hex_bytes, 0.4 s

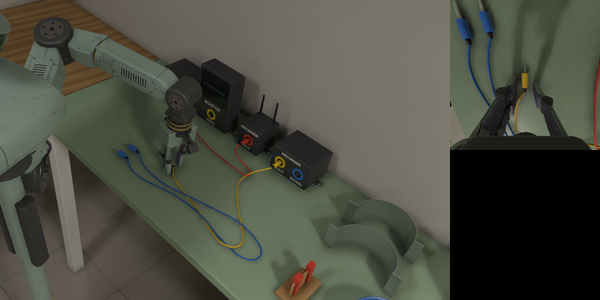R -43 892 960, -8 99 10, 82 0 57, 30. Base. Camera 915, 8 65 75, 99 -12 0

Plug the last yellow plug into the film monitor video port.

7FB7FB820800800800FFF800800800
